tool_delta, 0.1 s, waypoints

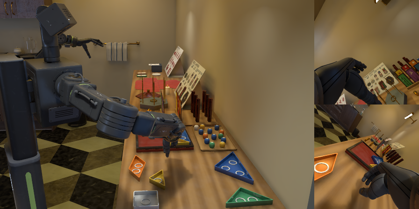R 38 543 1036, -1 99 10, -3 -10 99, 14, tips 12 26 105, 20 53 105, 5 52 105, -8 34 56, -18 33 50. L -362 208 1669, 63 76 14, -74 65 -17, 81, tips 13 10 103, 18 -89 104, 3 -90 105, -11 -90 102, -24 -88 86. Base. Camera 606, 0 31 95, 100 0 0

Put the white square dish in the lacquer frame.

R543403490511500499499t500499500i500499501m500500500l500500500 L500500500499500500500 B500500500
